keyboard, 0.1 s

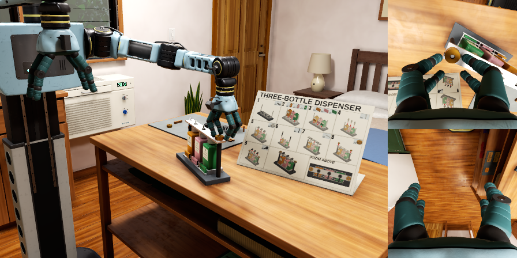R -299 165 805, 0 100 0, 74 0 67, 112, tips 19 -66 131, 19 66 131, -19 66 131, -19 -66 131. L 101 378 1126, 0 100 0, -76 0 66, 34, tips 18 25 131, 19 -25 131, -19 -24 131, -19 24 131. Base. Camera 548, 0 31 95, 100 -1 0

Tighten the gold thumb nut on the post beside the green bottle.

L> r8 s1 q1 x1
